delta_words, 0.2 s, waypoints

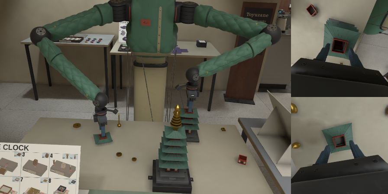R -238 829 1215, 0 100 0, 32 0 -95, 61. L 282 685 1276, 0 100 1, 6 -1 100, 59. Base. Camera 889, 1 44 90, 100 -3 0

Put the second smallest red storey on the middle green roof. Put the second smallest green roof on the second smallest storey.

R left 1 tipaway 0 L right 6 up 29 near 7 tipleft 1 B500500500
